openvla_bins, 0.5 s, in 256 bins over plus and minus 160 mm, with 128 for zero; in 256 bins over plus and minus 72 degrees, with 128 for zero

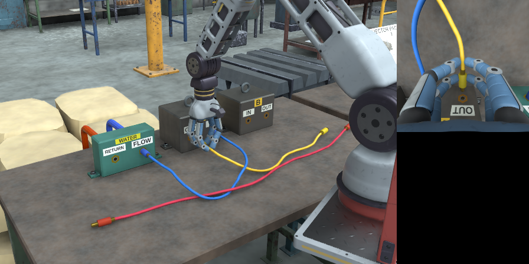R 22 36 1382, 3 92 38, -81 25 -53, 5, tips 19 -10 148, 18 10 148, -18 13 146, -18 -14 146. Camera 1490, -1 -91 -40

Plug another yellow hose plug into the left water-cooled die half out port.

124 127 133 129 129 129 0 128 128 128 128 128 128 128 128 128 128 128 128
